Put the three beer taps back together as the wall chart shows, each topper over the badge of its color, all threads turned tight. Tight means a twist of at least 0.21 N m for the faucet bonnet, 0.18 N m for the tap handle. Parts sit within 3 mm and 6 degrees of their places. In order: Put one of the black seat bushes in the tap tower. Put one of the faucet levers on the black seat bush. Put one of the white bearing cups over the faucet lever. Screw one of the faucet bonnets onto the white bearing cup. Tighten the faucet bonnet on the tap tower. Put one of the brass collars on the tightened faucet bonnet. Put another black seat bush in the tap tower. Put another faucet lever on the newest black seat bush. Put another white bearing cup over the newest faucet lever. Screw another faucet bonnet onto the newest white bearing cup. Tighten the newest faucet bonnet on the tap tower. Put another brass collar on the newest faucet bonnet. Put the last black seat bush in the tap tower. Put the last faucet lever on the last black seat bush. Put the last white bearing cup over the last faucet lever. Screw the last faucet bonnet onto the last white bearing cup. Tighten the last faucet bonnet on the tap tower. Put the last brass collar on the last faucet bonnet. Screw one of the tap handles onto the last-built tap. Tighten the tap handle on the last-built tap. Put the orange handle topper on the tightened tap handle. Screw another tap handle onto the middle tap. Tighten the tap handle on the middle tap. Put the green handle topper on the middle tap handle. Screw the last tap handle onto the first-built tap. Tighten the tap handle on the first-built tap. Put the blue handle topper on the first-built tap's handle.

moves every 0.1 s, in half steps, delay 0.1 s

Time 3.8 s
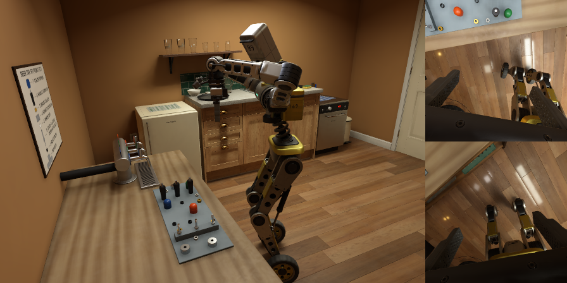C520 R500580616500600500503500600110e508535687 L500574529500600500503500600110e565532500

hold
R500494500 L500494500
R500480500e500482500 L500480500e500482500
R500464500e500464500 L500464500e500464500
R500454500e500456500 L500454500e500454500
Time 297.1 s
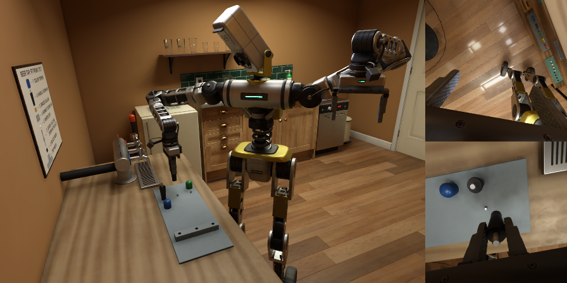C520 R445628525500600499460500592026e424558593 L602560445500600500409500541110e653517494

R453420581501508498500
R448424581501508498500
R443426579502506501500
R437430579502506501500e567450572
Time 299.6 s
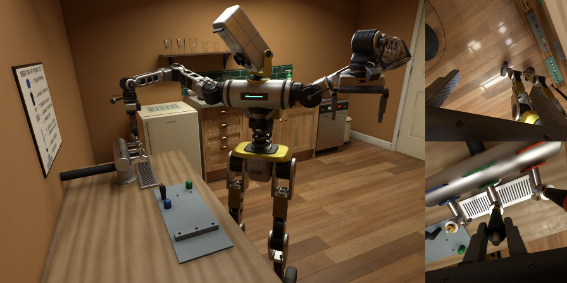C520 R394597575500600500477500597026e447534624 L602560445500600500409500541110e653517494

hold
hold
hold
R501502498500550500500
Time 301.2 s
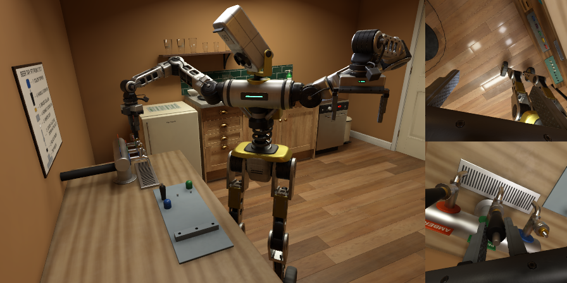C520 R395598575500600500570500429026e448524619 L602560445500600500409500541110e653517494

R497502497500618500500
R497502497500618500500
R497502497500618500500
R496502499500618500500e502478484
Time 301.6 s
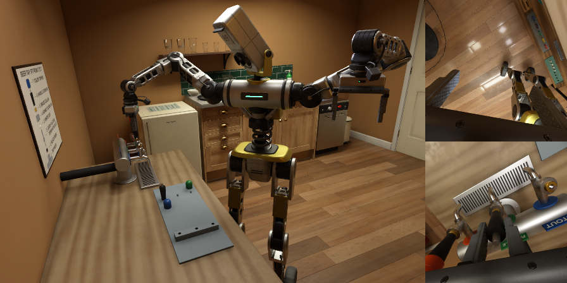C520 R395598575500600500489500401026e449518616 L602560445500600500409500541110e653517494

R496502499500620500500
R496502499500620500500
R496502499500618500500
R498502499500618500500
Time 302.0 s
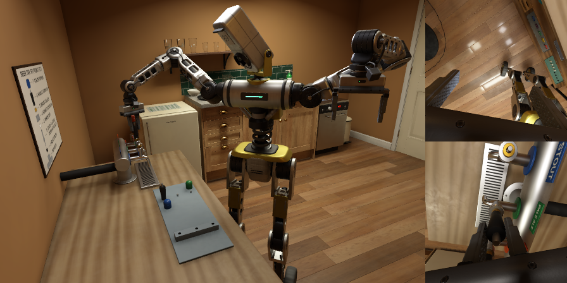C520 R395598575500600500415500447026e449512611 L602560445500600500409500541110e653517494

R498502499500618500500
R498502499500618500500e500470466
R498502499502610501500
R498502499500568500500
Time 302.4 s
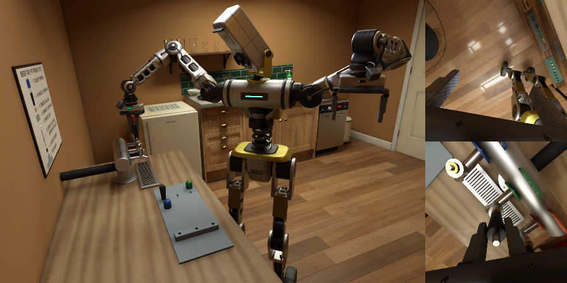C520 R395598575500600500405500531026e449505603 L602559445500600500409500541110e653517494

R498502499500524500500
hold
hold
R498502499500498500510
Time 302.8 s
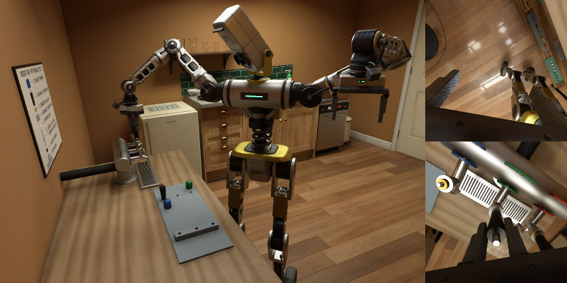C520 R395598575500600500409500541026e449504602 L602560445500600500409500541110e653517494

R498502499500498500508
R500500500500492500500
R502498501500450500500
R502500501500406500500
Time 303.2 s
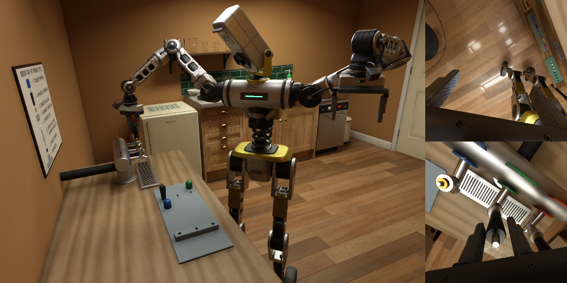C520 R395598575500600500403500526034e449505603 L602560445500600500409500541110e653517494

R499500502500386500500e499534542
R500500500500382500500
R500500500500382500500
R500500500500384500500
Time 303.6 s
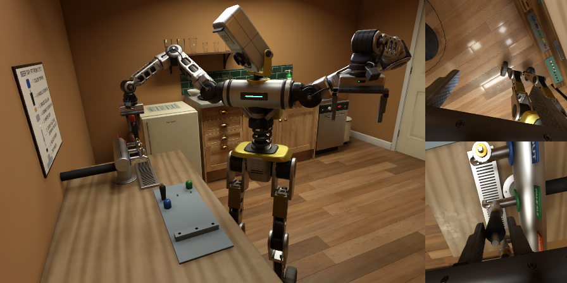C520 R395598575500600500419500442034e449512611 L602560445500600500409500541110e653517494

R500500500500384500500
R500500500499384502500
R500502500499382502500
R500500500500382500500e497532520
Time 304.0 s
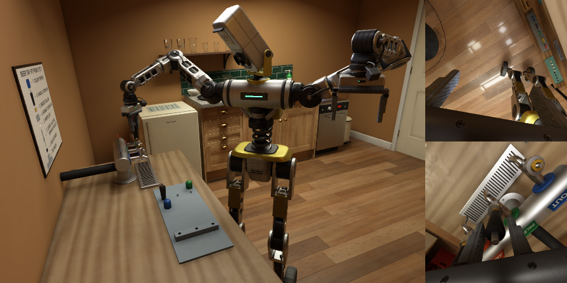C520 R395598575500600500494500400034e449518616 L602560445500600500409500541110e653517494

R500500500500382500500
R500500500500384500500
R500500500500384500500
R500500500500382500500
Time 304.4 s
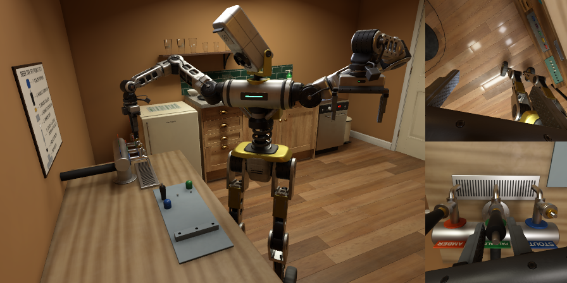C520 R395598575500600500574500433034e448524620 L602560445500600500409500541110e653517494

R500500500500382500500
R500500500499382502500
R500500500500384500500e498524510
R500500500500384500500
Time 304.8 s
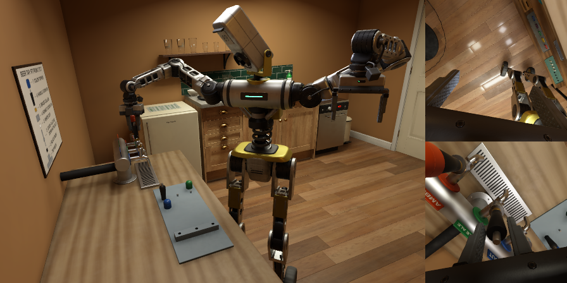C520 R395598575500600500599500516034e448529622 L602560445500600500409500541110e653517494

R500502500500382500500
R500500500500382500500
R500500500500382500500
R500500500500382500500
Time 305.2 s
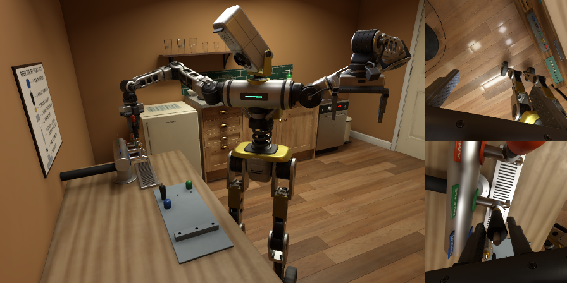C520 R395598575500600500550500587034e447532623 L602560445500600500409500541110e653517494

R500500500500384500500e498518506
R500500500500392500500
R500500500500432500500
R500500500500476500500
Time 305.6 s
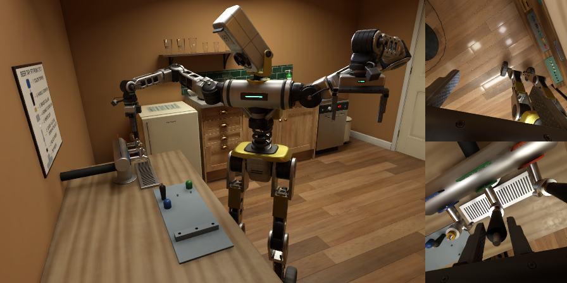C520 R394598575500600500479500598034e447535624 L602560445500600500409500541110e653517494

hold
hold
R500500500500500500466
hold
hold
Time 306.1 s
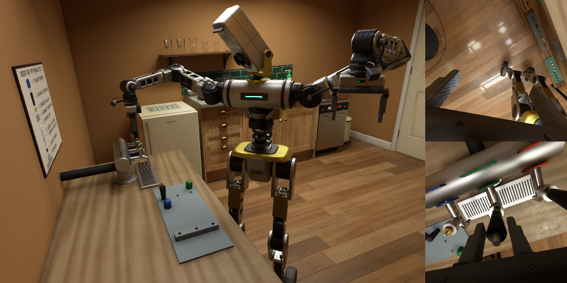C520 R394598575500600500477500597026e447535624 L602560445500600500409500541110e653517494

hold
R500500500502508501500
R500500500502550501500
R500500500500594500500
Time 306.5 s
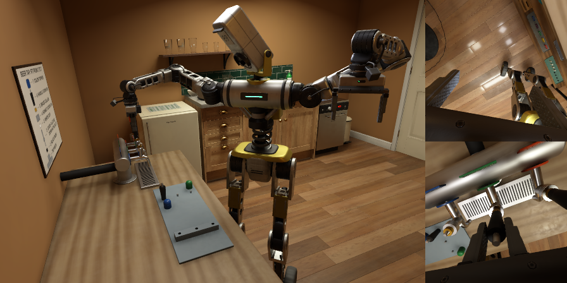C520 R394598575500600500484500599026e447534624 L602560445500600500409500541110e653517494

R500500500500614500500e500490496
R501500498501618498500
R501500498501618498500
R501500498500618500500
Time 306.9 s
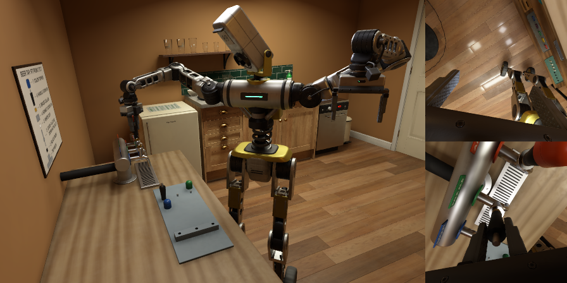C520 R394598575500600499564500577026e448531623 L602559445500600500409500541110e653517494

R501500498500616500500e501488496
R499500497501616498500
R499500497501618498500
R499500497500618500500
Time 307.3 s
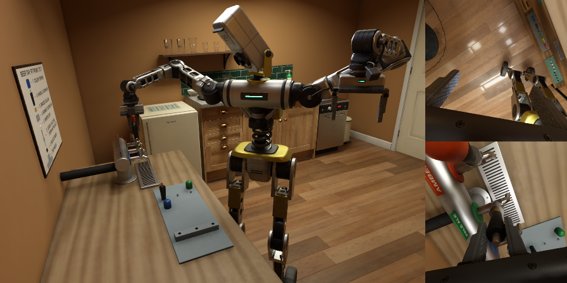C520 R395598575500600500600500499026e448527621 L602559445500600500409500541110e653517494

R499500497500618500500
R499500497498618499500e500484489
R497500497498618499500
R497500497498618499500
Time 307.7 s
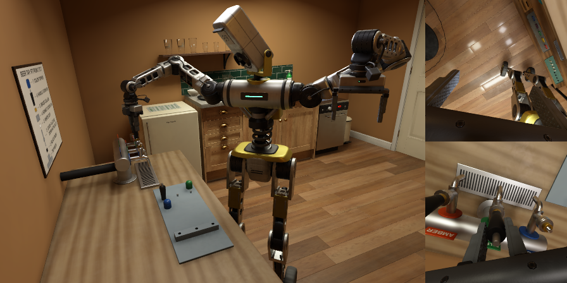C520 R395598575500600500561500421026e448523619 L602560445500600500409500541110e653517494

R497500497498618499500
R497500497498618499500e499480485
R496500499498618499500
R496500499498616499500
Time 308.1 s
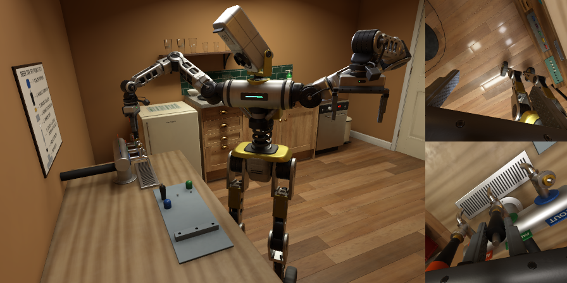C520 R395598575500600501477501403026e449517615 L602560445500600500409500541110e653517494

R496500499499618502500
R496500499499618502500
R496500500499618502500e501474475
R496500500500618500500
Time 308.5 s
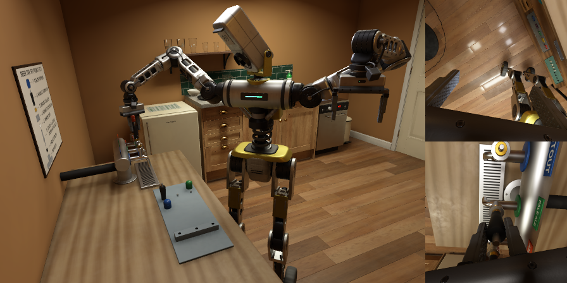C520 R395598575501600500410501457026e449511609 L602560445500600500409500541110e653517494

R497500501499618502500
R497500501501608503500
R497500501502568501500
hold
